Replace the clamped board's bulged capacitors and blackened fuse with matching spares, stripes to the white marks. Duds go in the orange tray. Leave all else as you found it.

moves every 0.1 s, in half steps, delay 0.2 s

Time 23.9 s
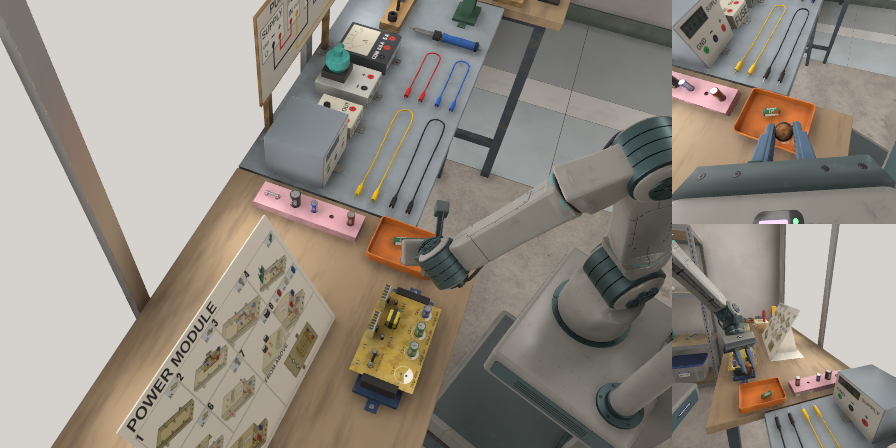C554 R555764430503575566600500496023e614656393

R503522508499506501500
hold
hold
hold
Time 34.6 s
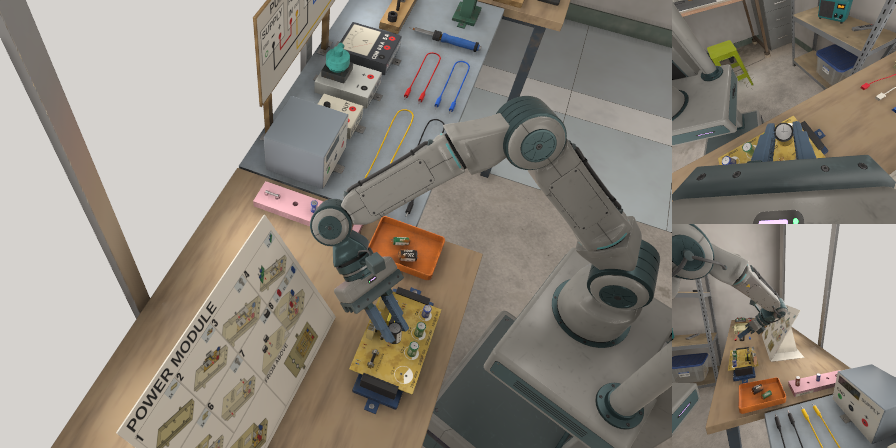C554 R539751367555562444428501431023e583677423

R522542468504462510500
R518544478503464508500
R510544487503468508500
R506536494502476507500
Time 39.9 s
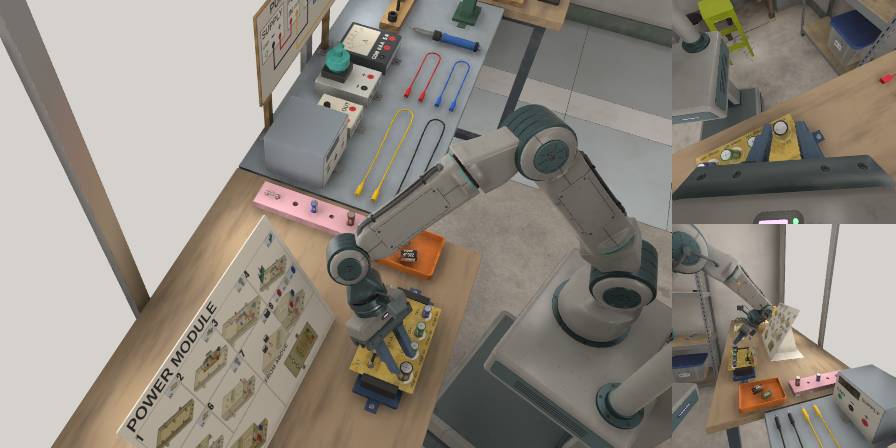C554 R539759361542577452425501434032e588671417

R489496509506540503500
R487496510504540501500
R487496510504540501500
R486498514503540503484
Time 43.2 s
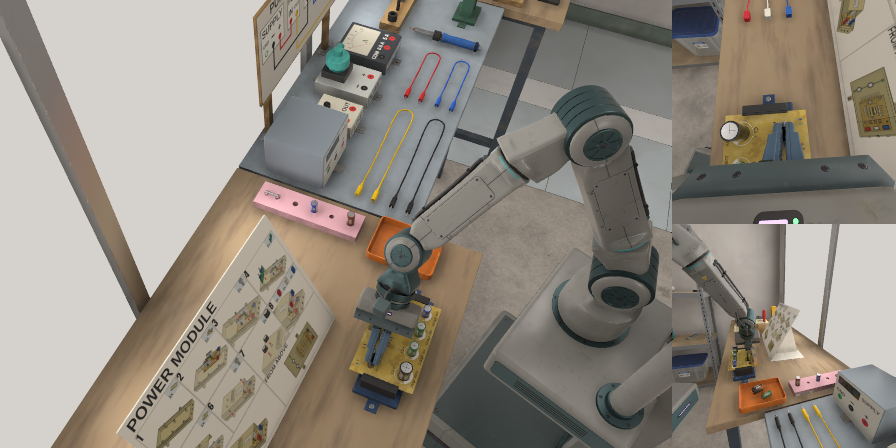C554 R527771366478582447407500538005e601662415

R500492500
R500484500
R501472501501502501500
R500466506499504501500
R502450521497506503500
R504440542496510504500
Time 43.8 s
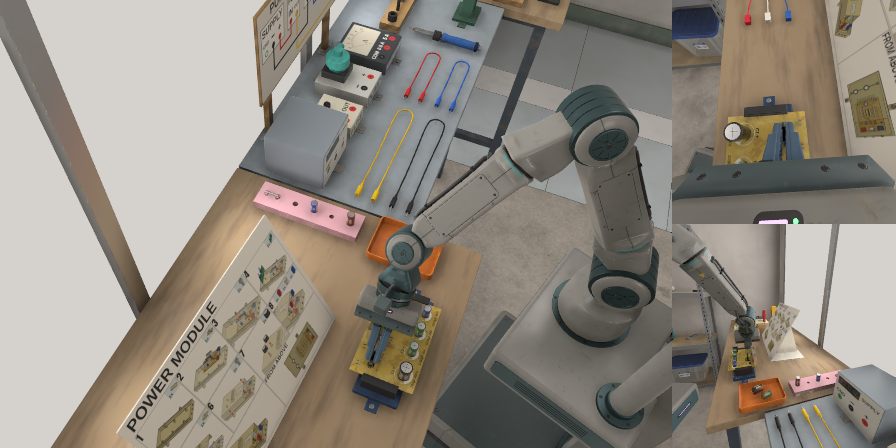C554 R527767367477582448408499539005e605660413

R507442571497514506500
R509456592496516504500
R509472606496516504500
R512486609497518503500
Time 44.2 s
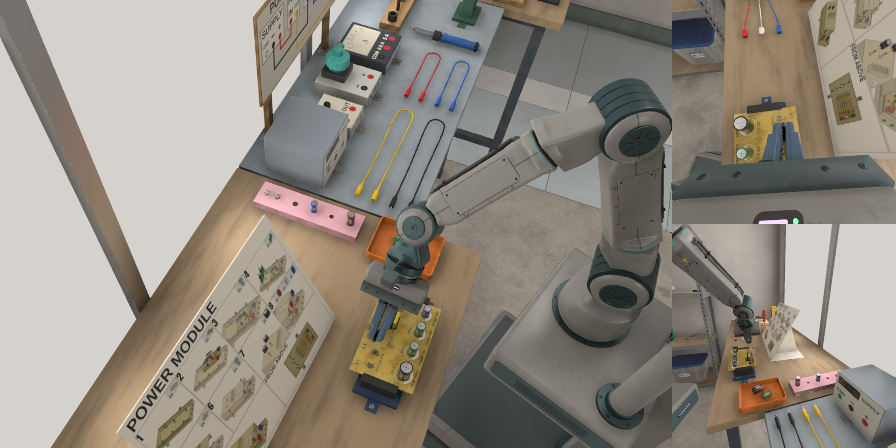C554 R528756377470580448411497546005e617655413

R512498612499518501500
R512508612500520500500
R512518612501520499500
R512526609501522496500
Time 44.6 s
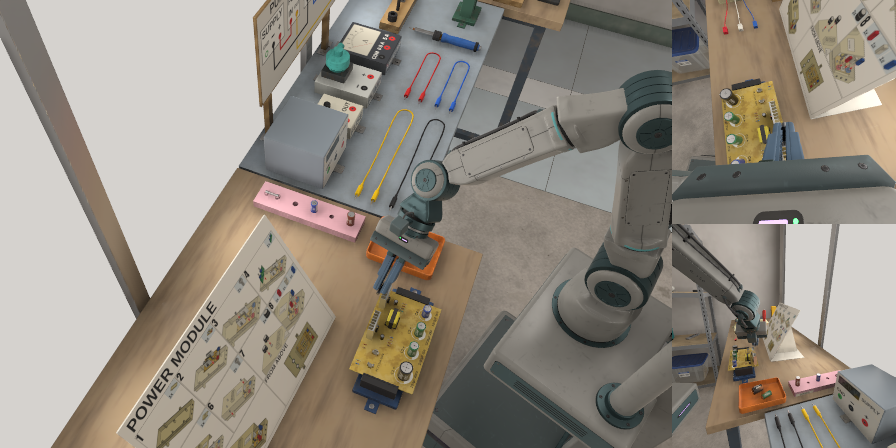C554 R531753400462578451418496557005e623654416

R509536606503522494500
R509546600503522494500
R509556583501520493500
R508560563501518493500e478518546
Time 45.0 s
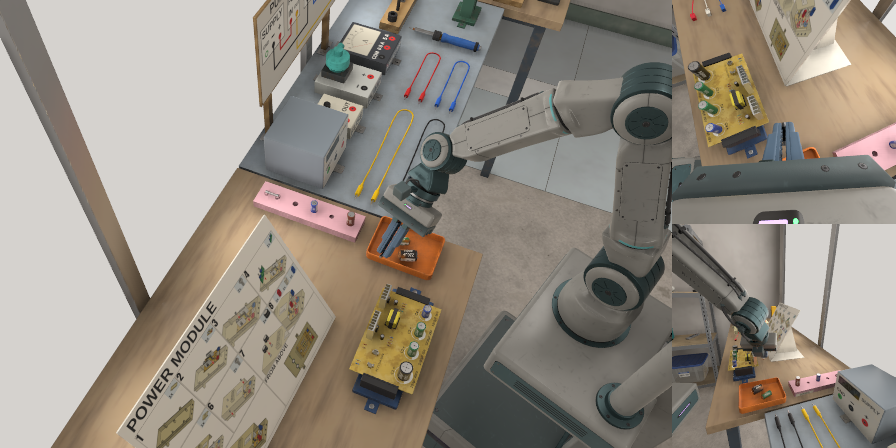C554 R534759423457580458428498569005e621656423

R505554538503514494500
R503540520503510497500
R500522506501506499500
hold
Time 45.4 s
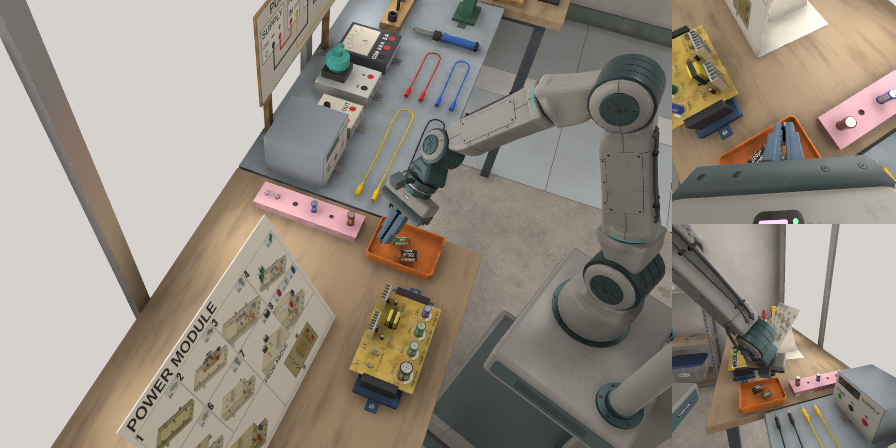C554 R536771434456582464436500577005e617659430

hold
hold
R501514499
R503528497
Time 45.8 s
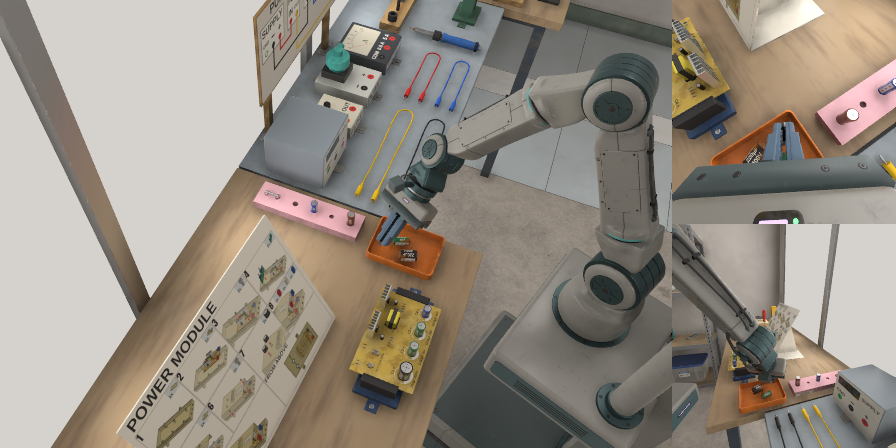C554 R536773435456582465438500578005e616659431

R503534497
R501530499
R501524499
R500516500500500500510
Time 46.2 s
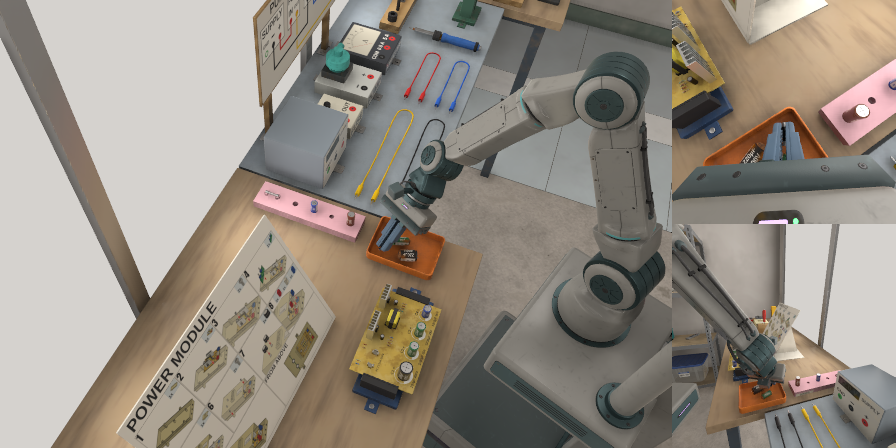C554 R536779434456582465437500578005e613662435

R500508500500500500509
hold
hold
hold
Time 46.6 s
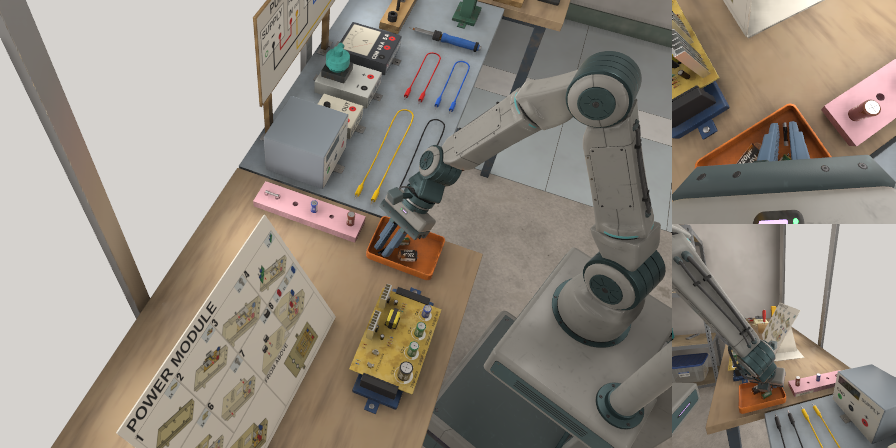C554 R536781434456582465438500578014e612663436

hold
R499480501499504501500
R496462501499508501500
R485450507499518504500
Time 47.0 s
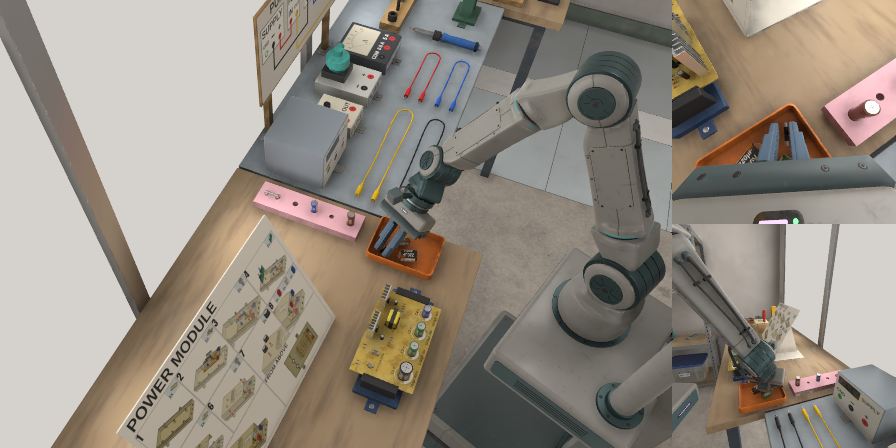C554 R536780434455582465438500579014e613662435

R469450518499528507503
R454454525499536510500
R445460528499538510500
R438468532499538507500
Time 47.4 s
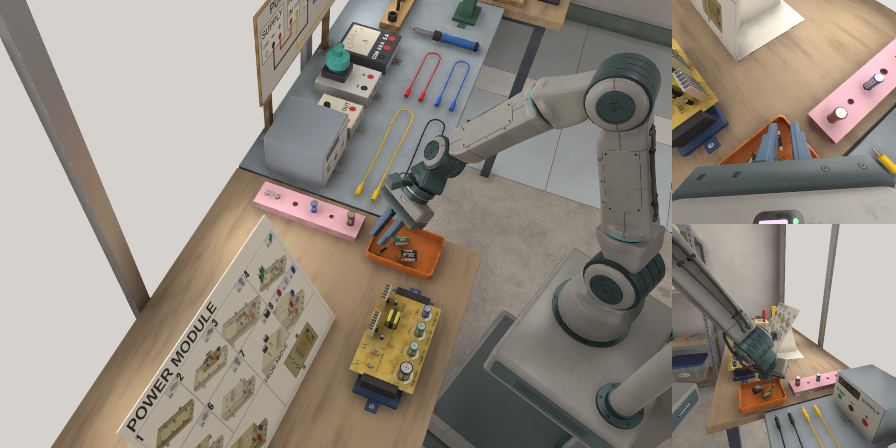C554 R531770438446580473454498589017e617659430

R437474537499538504500
R433478538500538503500
R431480540501538501500
R427484541501538499500
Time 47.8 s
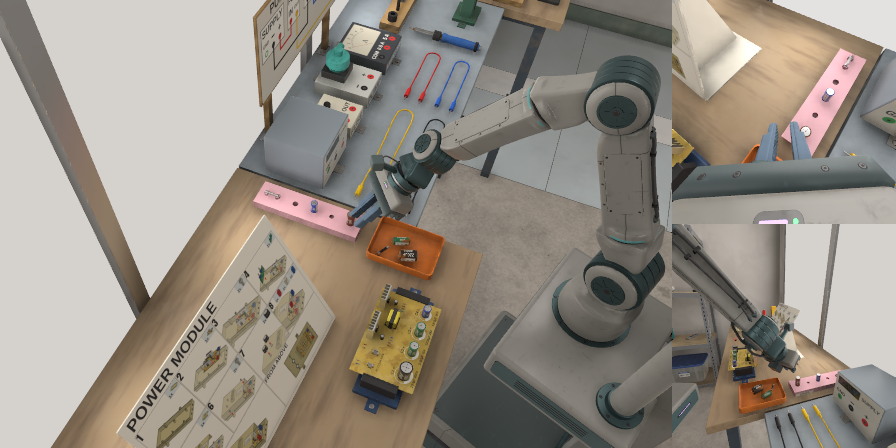C554 R518764445438577489479498598017e615659428

R425488544500540497500
R417492546499540496500
R412496548497538494500
R406500551497536494500
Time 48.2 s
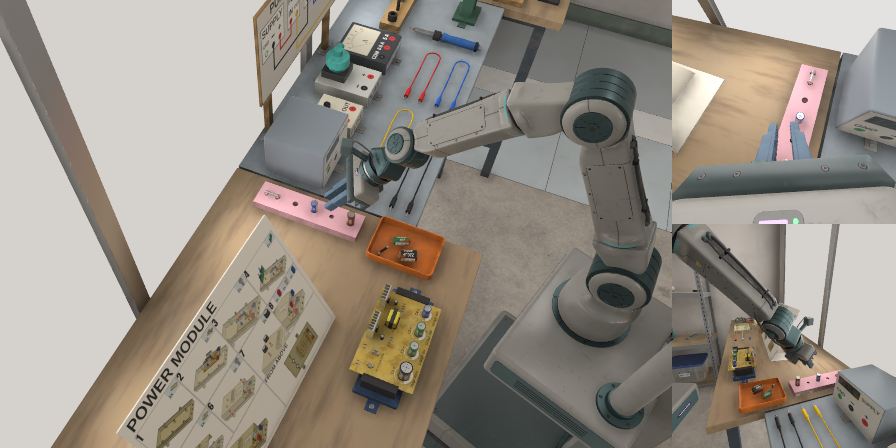C554 R502761454438579506507498600017e602663421

R406506551497534494500
R415514546497528494500
R427522538499522496500
R450526529499516499500
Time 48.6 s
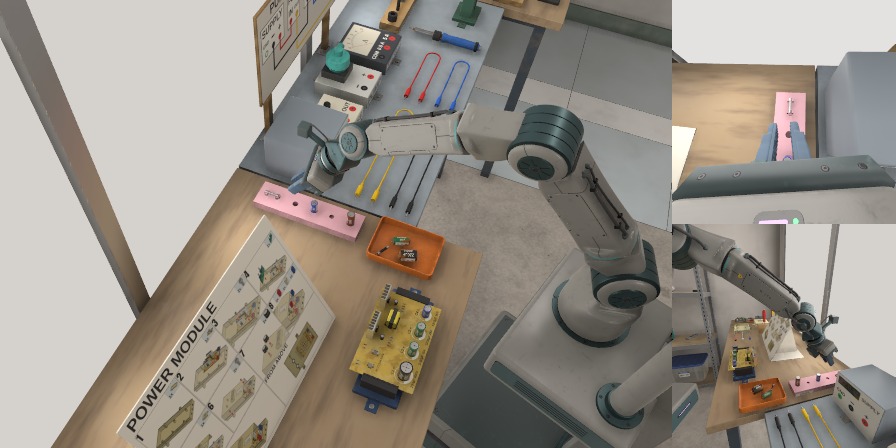C554 R483762465445581517530500595017e583675412

R469526518499512499500
R487516507
hold
R501500501
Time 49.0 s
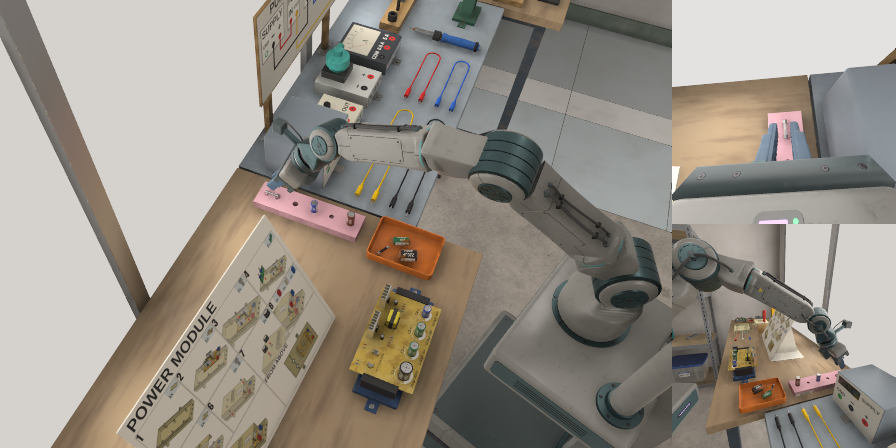C554 R475767469448583521538500592017e574684411

hold
hold
hold
hold
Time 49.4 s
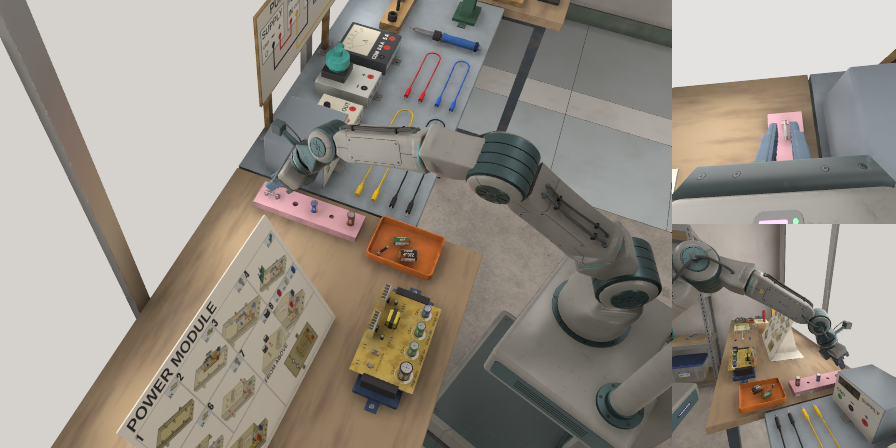C554 R475767469447582521538500592017e574684412

hold
R494518503
R490534504
R489542506
R492532503
R497524500
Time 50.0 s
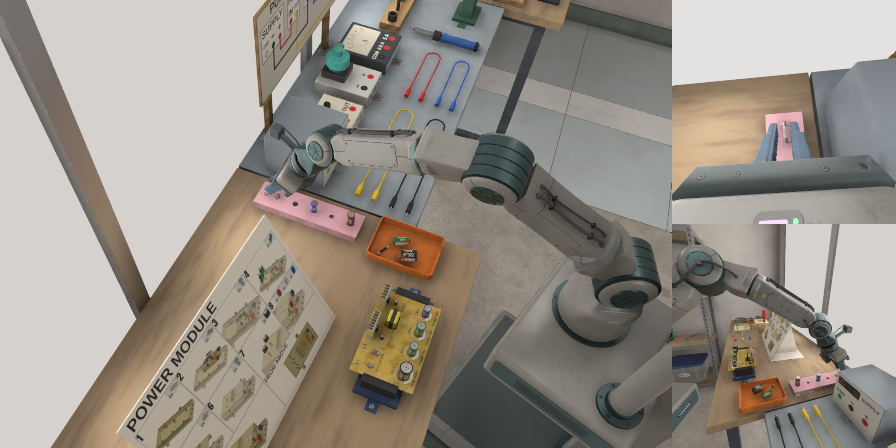C554 R474772470448582521538500592017e571687413

R500518500
hold
hold
hold
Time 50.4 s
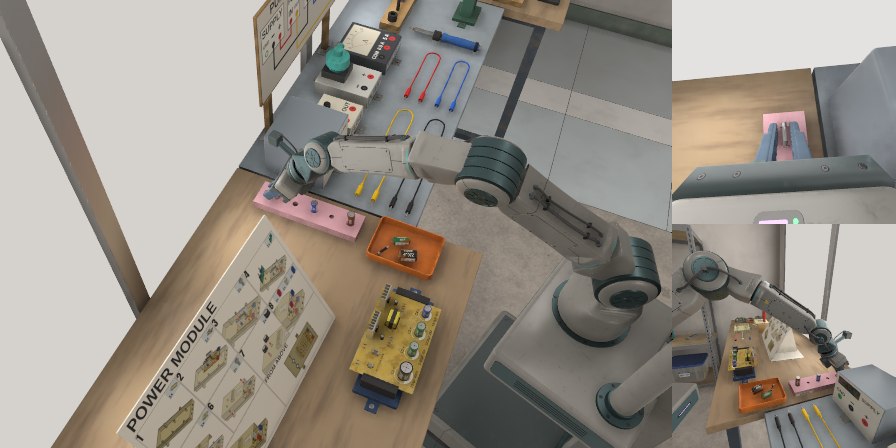C554 R473776470447582521538500592017e570689414

R500500500501500499483
hold
hold
hold
hold
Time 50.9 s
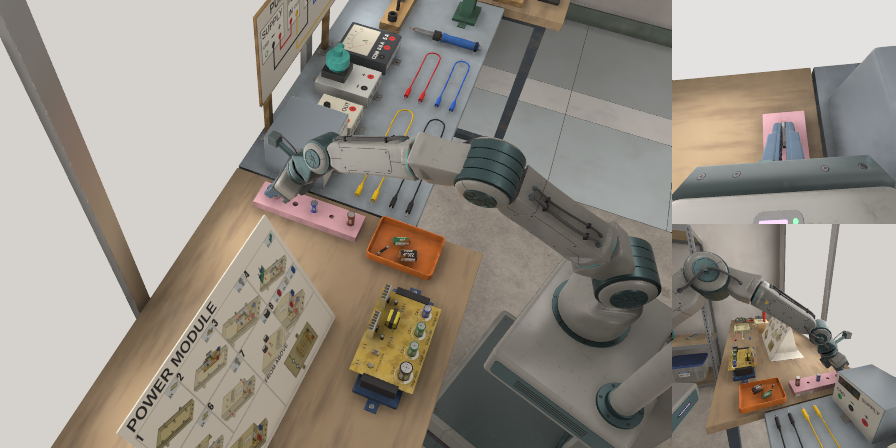C554 R473776470448583522538499592005e570689413

hold
R500486500
R501468499499498501500
R504446487499488501500
R512432473500476500500
R526426450500468500500
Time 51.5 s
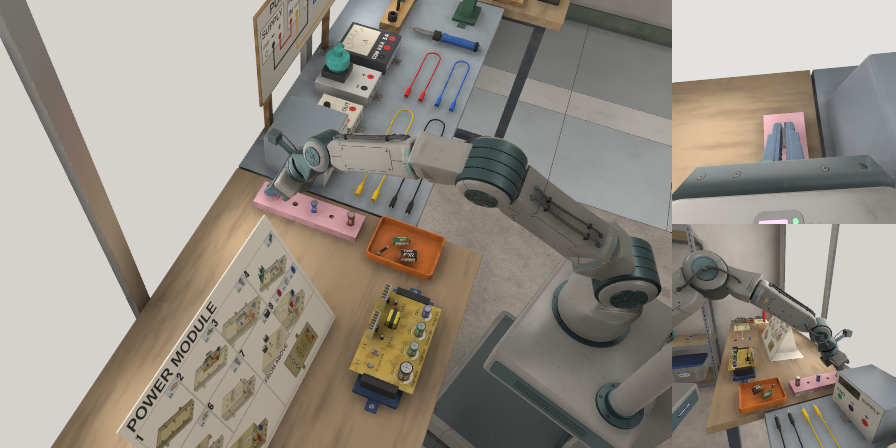C554 R473772470447582521537500593005e572686413

R538430426500462500500
R546442409500460500500
R549452403499460499500
R553462401499460499500
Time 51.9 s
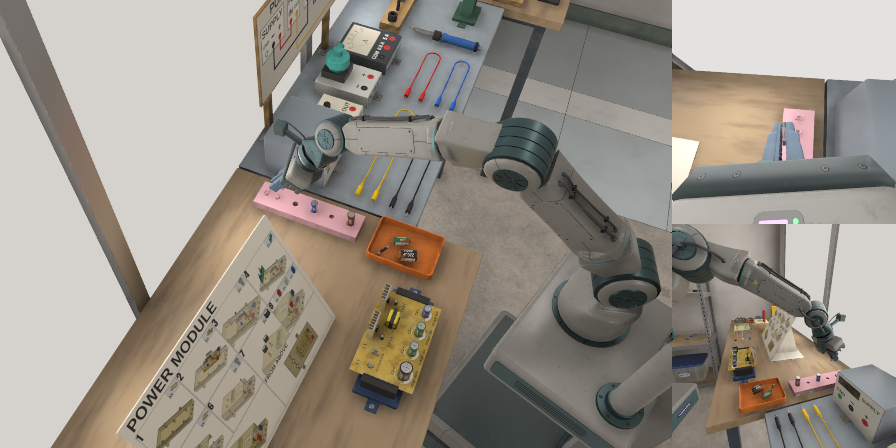C554 R479758458443582508514499599005e585673413

R555470400497460500500
R556476396497460500500
R556480396499460499500
R559486396500458500500
